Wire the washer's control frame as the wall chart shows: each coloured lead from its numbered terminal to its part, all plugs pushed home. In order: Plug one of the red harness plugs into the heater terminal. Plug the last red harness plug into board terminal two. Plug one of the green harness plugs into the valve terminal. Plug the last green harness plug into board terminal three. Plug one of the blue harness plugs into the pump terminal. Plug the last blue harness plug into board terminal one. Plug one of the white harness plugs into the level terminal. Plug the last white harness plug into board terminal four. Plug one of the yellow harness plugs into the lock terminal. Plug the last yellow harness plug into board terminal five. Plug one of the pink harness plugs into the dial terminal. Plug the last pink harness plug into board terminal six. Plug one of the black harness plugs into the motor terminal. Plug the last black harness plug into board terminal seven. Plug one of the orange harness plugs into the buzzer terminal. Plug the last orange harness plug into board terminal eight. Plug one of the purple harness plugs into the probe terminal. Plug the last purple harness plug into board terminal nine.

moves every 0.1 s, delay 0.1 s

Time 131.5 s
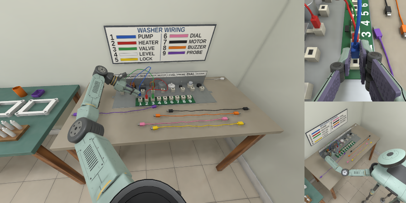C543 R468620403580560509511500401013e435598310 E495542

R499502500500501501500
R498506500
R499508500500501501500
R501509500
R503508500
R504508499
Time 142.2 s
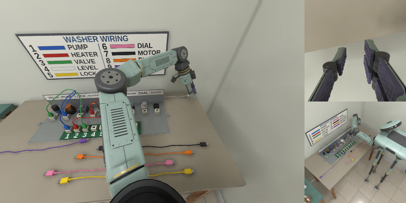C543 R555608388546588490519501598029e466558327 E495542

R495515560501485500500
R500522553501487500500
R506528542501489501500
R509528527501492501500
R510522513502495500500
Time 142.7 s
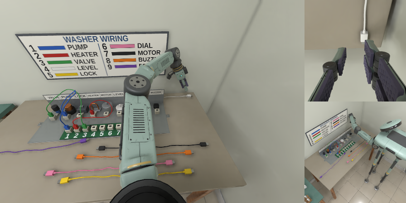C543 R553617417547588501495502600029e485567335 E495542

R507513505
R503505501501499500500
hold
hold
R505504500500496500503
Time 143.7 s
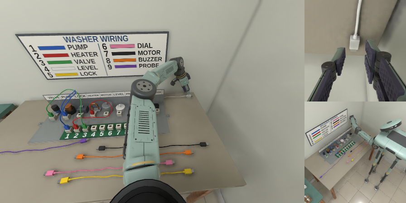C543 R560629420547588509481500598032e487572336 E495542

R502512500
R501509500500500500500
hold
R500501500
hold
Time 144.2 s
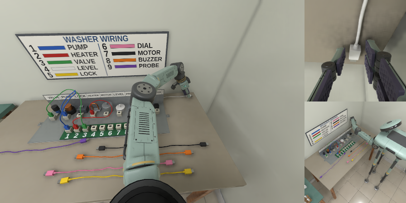C543 R561635420547588510480500598032e487575336 E495542

R500500500500500500468
hold
hold
hold
hold
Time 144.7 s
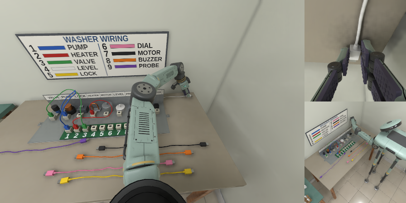C543 R561635420547588510480500598018e487575336 E495542

hold
hold
hold
hold
hold
R502488498500501500500
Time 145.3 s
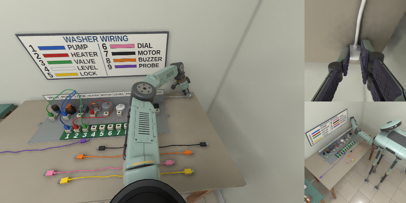C543 R561635420547588510480500598017e487575336 E495542

R505476493500502501500
R512470480500507504500
R520472468499512506500
R524471463499515507500
R524469462499516507500
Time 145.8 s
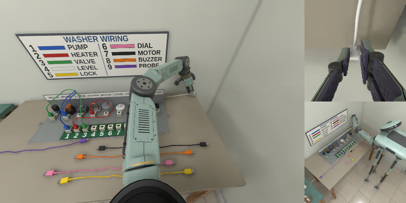C543 R566624413543590505489499599017e488567335 E495542

R521469459500516507500
R519473457500515507500
R516477455501515507500
R515480453501516507500
R514482451501516507500e503487496
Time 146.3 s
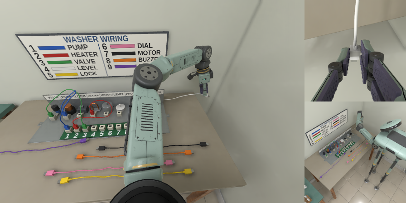C543 R578610391531595496518499598017e492554332 E495542

R513483450501516507500e503495498
R512484451502516507500e504500500
R512484451503515507500e507502501
R513484449503515507500e510500500
R512486451503515506500e512492497
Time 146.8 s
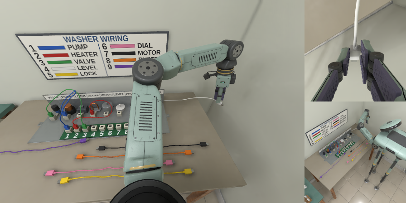C543 R585600364516598493546499589017e494550331 E495542

R512486450503516506500e514495498
R512486449504516506500e517498499
R511488454504514505500e517495497
R509489459503512504500e515489494
R507491468502509503500e513489494
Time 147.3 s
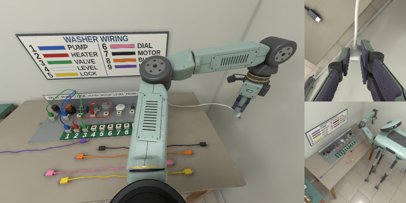C543 R592593338504600497569499573017e501548330 E495542

R505494477502507502500e510493496
R503497488e506499499
Re502500500
hold
R500500501500500500500
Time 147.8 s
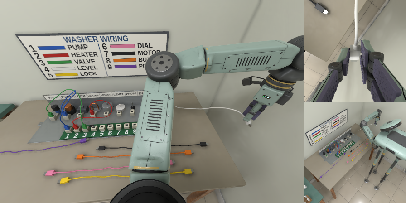C543 R595590327500600500576500565017e505545328 E495542

B499500500
B494502500
B483504500
B470507500
B458510500
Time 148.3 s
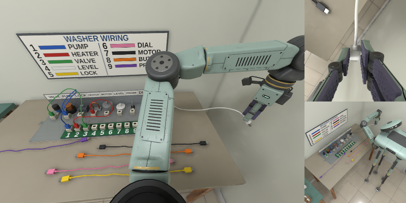C543 R595590327500600500576500565017e505544327 E495542

B449513500
R499499499 B443514500
B438515500
B438515500
B439514500
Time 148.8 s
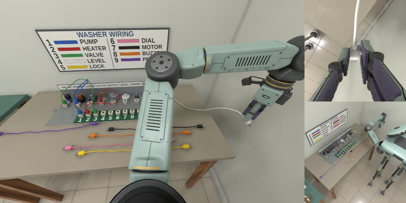C543 R594590328501600500576500565017e505545328 E495542

B441514500
B449512500
B458510499
B469508500
B480505500
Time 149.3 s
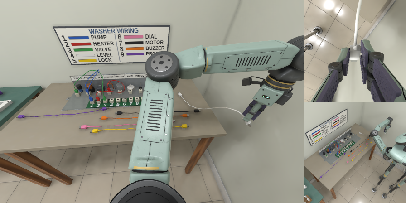C543 R595590328501600501576499565017e505545328 E495542

B492502500
hold
hold
hold
hold
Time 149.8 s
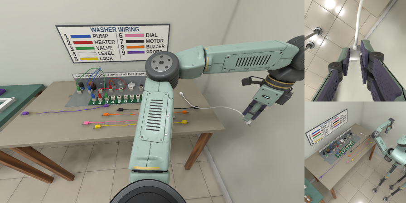C543 R594590328500600500576500565017e505545328 E495542

hold
hold
hold
R486502503
R470505506
R453508510500500500500
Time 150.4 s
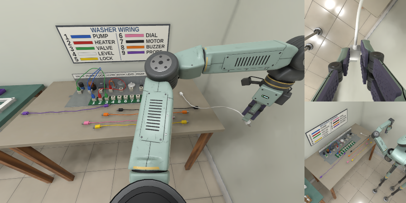C543 R592590328500600500576499565017e503545328 E495542

R442509512
R438510513501501501500e441509497
R437510513502501502500e442511493
R438510513502501503500
R438511513502502503500
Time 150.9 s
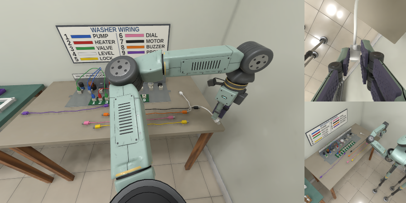C543 R563595333500600503576498565017e474548326 E495542

R438510513504503503500
R437510514505503504500
R437510514506503504500e450512473
R438510513508504505500e452514470
R438510513510505506500
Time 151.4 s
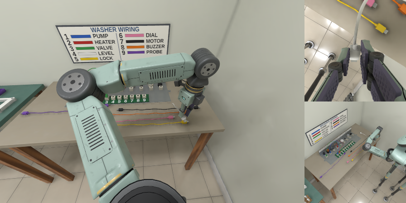C543 R529601340495599511579497561017e445553314 E495542

R438509513512506507500
R438508513513507507500
R437508512514507506500
R439506510514507506500
R437505509514508506500
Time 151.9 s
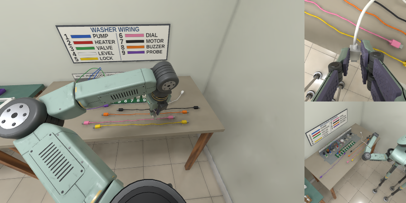C543 R496605346487594533586494550017e422561290 E495542

R436502507514508506500e469532432
R438501508514508505500e476535430
R443499515516508505500
R448498526517509505500
R466497542518509505500
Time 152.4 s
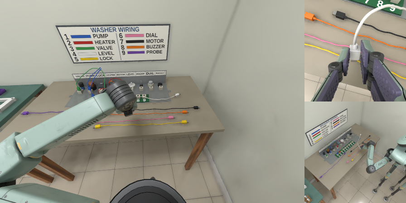C543 R463607350485580558593492535017e408578254 E495542

R485497556517509504500
R503498562514508503500
R510498565512507502500
R511498566511506502500
R509498565509505501500
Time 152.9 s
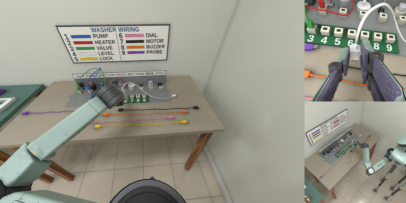C543 R454605378490561579598492518017e408590259 E495542

R506499566507504500500e514503546
R502500565505502500500e516500545
R499504564504502500500e519501545
R499511564503502500500e521504543
R499522552e519510533
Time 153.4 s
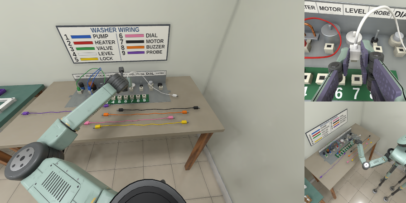C543 R454606413494552585599493511017e415593283 E495542

R500530541502500500500e518515527
R501530524e512516515
R503525513
R503515505
R502506502500501499500
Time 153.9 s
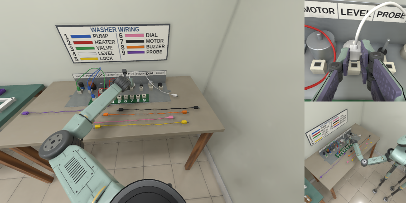C543 R452619431495549587599493510017e422599294 E495542

hold
hold
R501500500
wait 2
R501500501
hold
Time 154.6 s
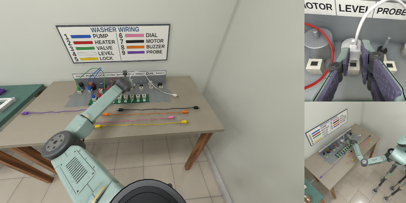C543 R453620431496549587599492509017e423599294 E495542

hold
hold
R501503497500497501500
R501507495499495502500
R501508498
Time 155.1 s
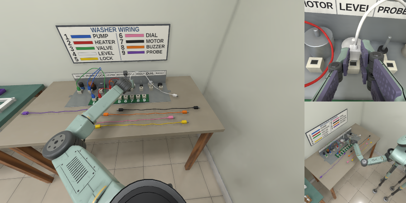C543 R453621431493550587599493512017e423600295 E495542

R500508503
R500508504
R500508504
R500508501
R501509499
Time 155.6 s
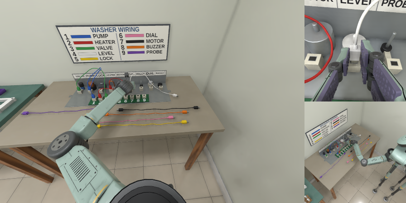C543 R453625432491550586599494514017e424602296 E495542

R501512499
R501514500
R501517500496500499500
R502519501
R502516501496500499500
